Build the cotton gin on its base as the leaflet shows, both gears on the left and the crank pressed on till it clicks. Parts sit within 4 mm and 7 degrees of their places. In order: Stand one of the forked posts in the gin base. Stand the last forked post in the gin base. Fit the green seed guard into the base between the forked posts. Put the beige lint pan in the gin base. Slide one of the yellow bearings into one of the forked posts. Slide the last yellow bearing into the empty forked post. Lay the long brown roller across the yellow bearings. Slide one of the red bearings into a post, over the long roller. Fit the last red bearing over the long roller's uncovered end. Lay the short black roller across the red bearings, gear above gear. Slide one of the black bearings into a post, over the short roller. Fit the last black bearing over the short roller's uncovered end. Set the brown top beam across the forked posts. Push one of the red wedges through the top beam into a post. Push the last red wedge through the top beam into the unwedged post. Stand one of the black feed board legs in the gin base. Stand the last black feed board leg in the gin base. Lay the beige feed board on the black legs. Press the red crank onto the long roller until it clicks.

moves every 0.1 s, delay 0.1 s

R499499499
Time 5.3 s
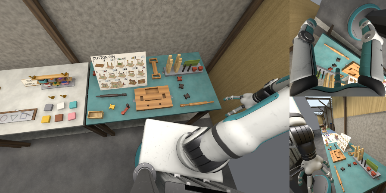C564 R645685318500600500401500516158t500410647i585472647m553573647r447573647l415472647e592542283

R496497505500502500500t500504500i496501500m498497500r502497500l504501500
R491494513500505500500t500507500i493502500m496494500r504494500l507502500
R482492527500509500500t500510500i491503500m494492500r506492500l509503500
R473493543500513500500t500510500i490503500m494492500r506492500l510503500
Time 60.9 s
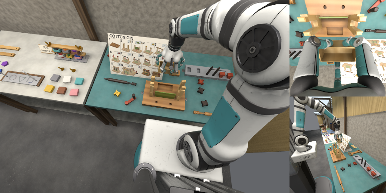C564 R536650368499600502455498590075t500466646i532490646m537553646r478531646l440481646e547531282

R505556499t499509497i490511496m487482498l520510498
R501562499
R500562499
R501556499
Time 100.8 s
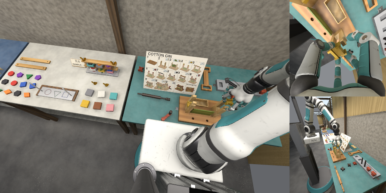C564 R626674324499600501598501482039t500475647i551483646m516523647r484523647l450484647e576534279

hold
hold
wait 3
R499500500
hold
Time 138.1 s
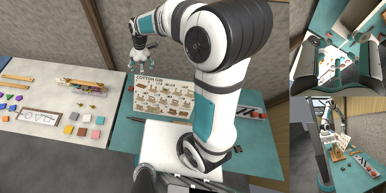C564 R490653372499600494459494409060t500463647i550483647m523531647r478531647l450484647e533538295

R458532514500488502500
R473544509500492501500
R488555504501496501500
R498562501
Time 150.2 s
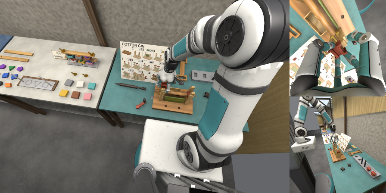C564 R532677357496600499401496515038t500474647i550483647m516523647r483523647l450484647e545535293

R501525499
R501526499
R501523499
R501519499
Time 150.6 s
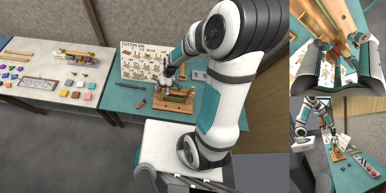C564 R532689356496600499401496515038t500474647i550483647m515523647r483523647l450484647e544540301

R501514499
R501509498
R501504498
hold
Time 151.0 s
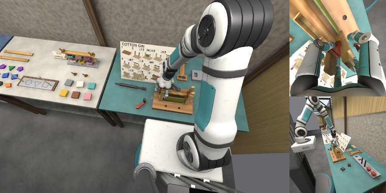C564 R532695356496600499401496515038t500474647i550483647m515523647r483523647l450484647e543543307

Rt500502500m500498499r501498499
Rt500503499m500497498r502497498
Rt500504499m501496498r503496498
Rt500506498m501494498r504494497
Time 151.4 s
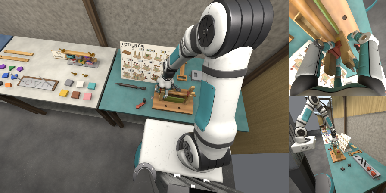C564 R532694356496600499401496515039t500474647i550483647m516524647r484523647l450484647e543543307

Rt500508497m500492497r504493497
Rt500496498i502499500m503502500r498503500l497499500
hold
Rt500496498m502503500r497502500
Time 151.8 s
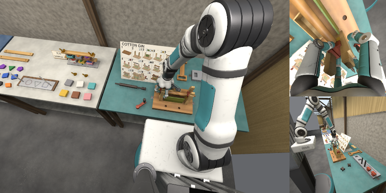C564 R532695356496600499401496515041t500472646i551483647m518524647r484524647l449484647e543543307

Rt500493500i501500500m501504500r497502500
Rt500495502m501504500r497503500
Rt500498502m502504500
Rt500501501m503503500r497503500
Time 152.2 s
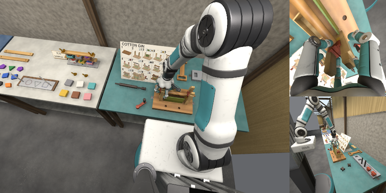C564 R532695356496600499401496515052t500466646i552483647m519528647r480527647l448483647e543543307

Rt500502500m503503500r497504500
Rm503504500r497504500
Rt500502500m503504500r497504500
Rt500501499m503504500r497504500
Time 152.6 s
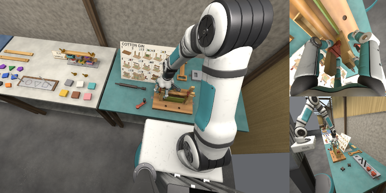C564 R532695356496600499401496515057t500468647i552483647m523532647r477531647l447483647e543543307

Rm503504500r497504500
Rt500499500
Rr499502500
R501497499
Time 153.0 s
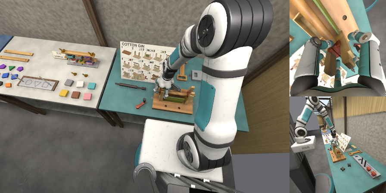C564 R532695356496600499401496515064t500468646i552483647m526536647r474535647l447483647e543543307

R501488499
R500476499500499500500
R499458499
R497445501500497500500
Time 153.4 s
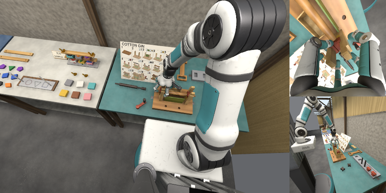C564 R532687356496600499401496514065t500467647i552483647m526536647r474536647l447483647e544541303

R487448506500491500500
R475459511501483500500
R461481518501474500500
R451503522501467499500
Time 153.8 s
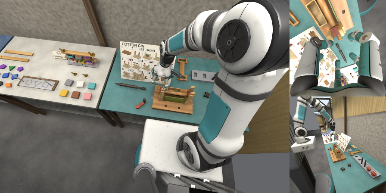C564 R523667361496600500400496495065t500467647i552483647m526536647r474536647l447483647e544534290

R449520524501465499500
R450529523501466500500
R453534521501468500500
R455537519502470500500
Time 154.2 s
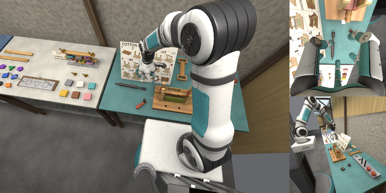C564 R501677371499600499416498446065t500467647i552483647m526536647r474536647l447483647e533542301

R457540519502471501500
R458542519501471501500
R460544518501472500500
R463544517501474500500
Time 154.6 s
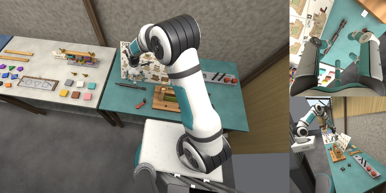C564 R481695380499600499448499414065t500467647i552483647m526536647r474536647l447483647e519558315

R469539514501479501500
R476532510502484501500
R486522506502490500500
R494514503501495500500
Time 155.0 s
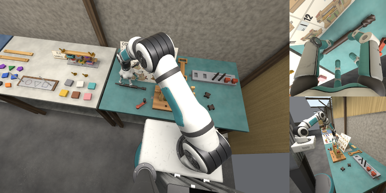C564 R469711385500600500476500403065t500467647i552483647m526536647r474536647l447483647e509576323

R498507501500498501500
hold
hold
R501499499
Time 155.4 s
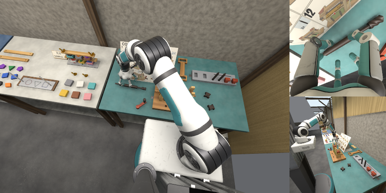C564 R467714386500600500479500402065t500467647i552483647m526536647r474536647l447483647e508580324

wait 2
R500508501
R500518503501499500500
R500525503
R501526501
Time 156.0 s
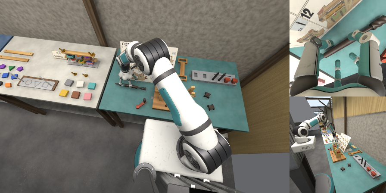C564 R467718387500600500480500402065t500467647i552483647m526536647r474536647l447483647e507584326

R501520499500500500500
R501512499
hold
R501501498
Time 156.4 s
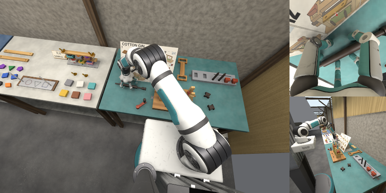C564 R467727388500600500480500402065t500467647i552483647m526536647r474536647l447483647e506591327

hold
hold
Rt500509501i491503500m496494500r504494500l510503500
Rt500508502i493502501m496495501r504495501l508502501
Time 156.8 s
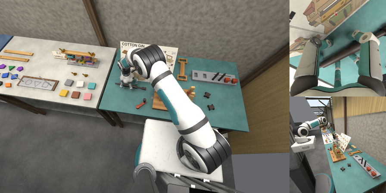C564 R467728387500600500480500402065t500468647i552483647m526536647r474536647l448483647e506591328

Rt500508502i493502501m496495501r504495501l508502501
Rt500508500i493502500m496494500r504494500l507502500
R501499499t500509500i492503500m495493499r505493499l508503500
Rt500510499i492503500m495493499r505493499l508503500
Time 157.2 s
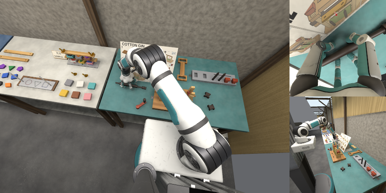C564 R467728388500600501480501402046t500478649i543486648m521529648r479529648l458486648e506591328

Rt500510499i492503500m496495499l508503500
Rt500510498i492503499r502497499l508503499
Rt500511496i492503499m497496499r503495499l509503498
Rt500512495i492504498m497493498r503493498
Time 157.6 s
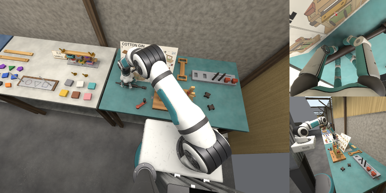C564 R467728388500600500480500402033t500489648i534488647m518526647r482525647l466488648e506591328

Rt500514493i492504498m496491498r504491497
Rt500515492i492505498m497489497r504489496
Rt500516489i493505498m497488496r504488495l508504498
Ri496504499m498487496r503487496l507505499
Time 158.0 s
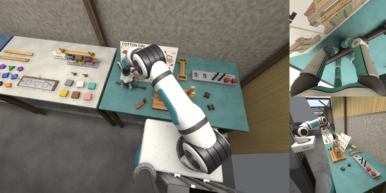C564 R467728388500600500480500402031t500492647i526491646m517527648r483526648l471490646e506591328

Rt500515489i500503500m499486496r502487496
Rt500515489i504502501m499489497l500504501
Rt500514489i508501502r502486495l495502501
Rt500514490i509500502l491501501
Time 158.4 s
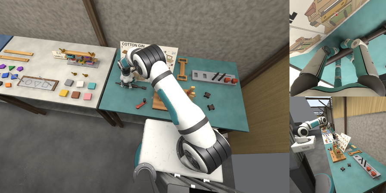C564 R467728388500600500480500402031t500494645i526492646m518527648r482527648l476492646e506591328

hold
hold
Rt500500502i495498498m499491497l501498499
Rt500503500i491497497l504497498
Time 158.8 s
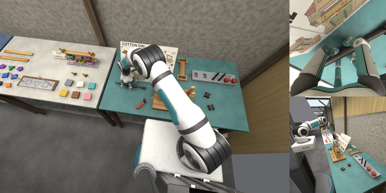C564 R467728388500600500480500402031t500494644i533492648m518527648r482527648l468492647e506591328

Rt500505499i491498497l507496498
Rt500509497i493501498l508500498
Rt500512495i497504499l507504498
Rt500514492i499501499m499498499r502500499l504508499
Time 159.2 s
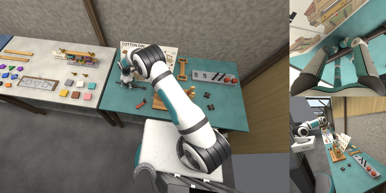C564 R467728388500600500480500402030t500490649i525488645m517525647r482523647l474487646e506591328

Rt500516489i503500499m499496498r503499499l499509500
Rt500514490i506497500m499493498l495508502
Rt500511491i504498501m497488496r503491498l490505503
Rt500509492m498487496r500487497l488500503
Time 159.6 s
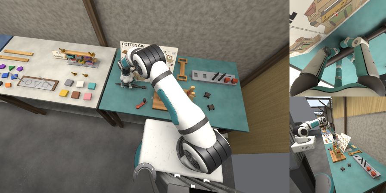C564 R467728388500600500480500402032t500495645i528488645m518528648r484530648l473495646e506591328

Rt500507494i499500501m499486496r500485496l491496502
hold
Rt500500502m496494498r499491498l507493498
Rt500506499m494492497r499488497l511494497
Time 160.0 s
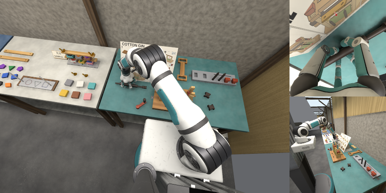C564 R467728388500600500480500402031t500492645i528488646m519525647r483527647l465492648e506591328

Rt500510497m493491496r500486496l513495496
Rt500511496m494490496r501487496l512500496
Rt500514494m496489496r503488496l507505497
Rt500516490m499488495r505490495l500509499
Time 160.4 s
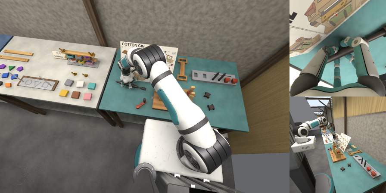C564 R467728388500600500480500402030t500490649i527488646m515525647r481522647l477485645e506591328

R501498499
R501491499t500504496m502497500r503500500l489505503
R500482499t500504495m501496499r503498499l486505504
R500473499t500505495m500494499r502495499l486505504
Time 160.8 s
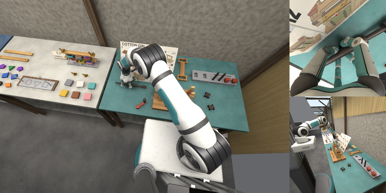C564 R467725387500600500480500402031t500491647i527488646m518525647r483526647l474491646e506590327

R500468499t500507493m499492497r502491497l487503502
R501473499t500509494m497491497r500488496l493501501
R501483499t500511495m495490495r500486495l501498499
R501492499
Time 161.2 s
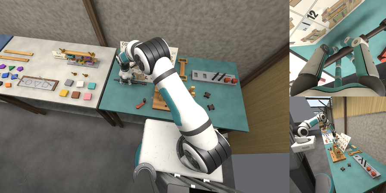C564 R467715388500600501480501402031t500491645i527487646m519524647r484526647l461493649e507582325

R501497499
hold
hold
R503489498500502500500
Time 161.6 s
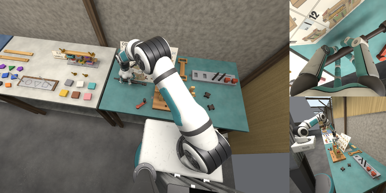C564 R467713388500600500480500402029t500490647i527487646m517524646r483524646l464490648e508581324

R507478496500506500500
R517467492500517500500
R528460487500527500500
R537457484500535500500
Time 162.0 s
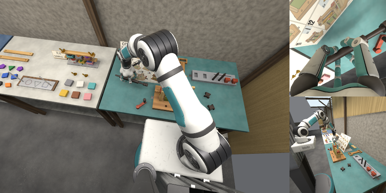C564 R472703385500600501462500408029t500490647i527487646m517524646r483524646l464490648e511573322

R542459482500541500500
R543464482499543500500
R544468481499543499500
R544470481499544499500
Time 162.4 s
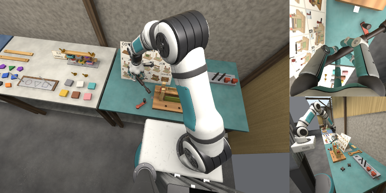C564 R488688379499600501420500440029t500490647i527487646m517524646r483524646l464490648e522554313

R544472481500544500500
R545475481500543500500
R544477481499543499500
R544479481499543499500
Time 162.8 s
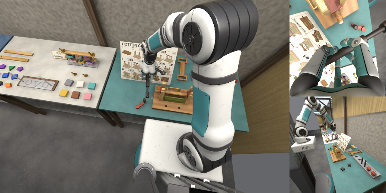C564 R509675370500600501401500511029t500490647i527487646m517524646r483524646l464490648e534542302

R544481481499543499500
R544484481500544500500
R544486481500544500500
R544489481499543499500
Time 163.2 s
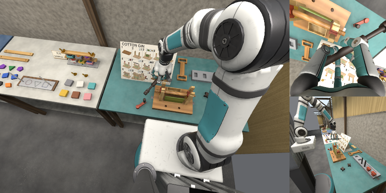C564 R529667362500600500429500571029t500490647i527487646m517524646r483524646l464490648e543534291

R543494482499543499500
R542501482500541500500
R539508483500538500500
R531516486500530499500
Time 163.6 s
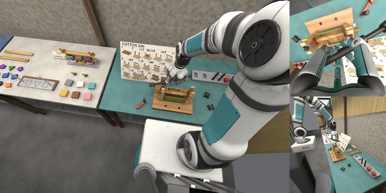C564 R547666354500600500486500599029t500490647i527487646m517524646r483524646l464490648e550531283

R521522490500521499500
R512520495500512500500
R505514497
R501507498500501499500
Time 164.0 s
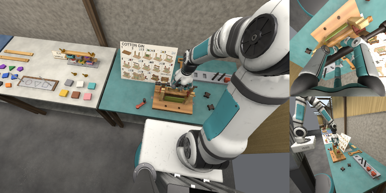C564 R555675351500600499514501599029t500490647i527487646m517524646r483524646l464489648e552532287

R501502499
R501500499
hold
hold
R502503498501501503500
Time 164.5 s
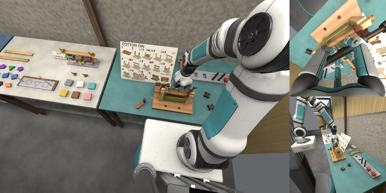C564 R555676351501600499515501599029t500490647i527487646m517524646r483524646l464489648e552533289

R503508498502502504500
R503509498501502503500
R501510499
R500516499
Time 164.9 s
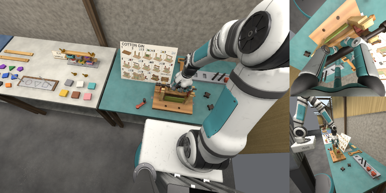C564 R556679351497600501517500599029t500490647i527487646m517524646r483524646l464490648e554534291

R500521499
R501522499
R501519499
R501513499
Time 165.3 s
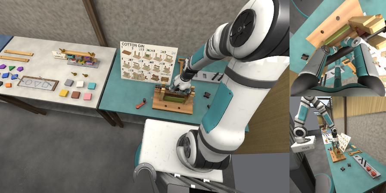C564 R556688351497600500517500599029t500490647i527487646m517524646r483524646l464490648e554538299

R501507499
R502504498
R502504498
R501505499
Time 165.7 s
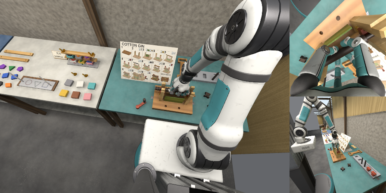C564 R556693350497600500517500599029t500490647i527487646m517524646r483524646l464490648e555540302

R500505499
hold
hold
hold
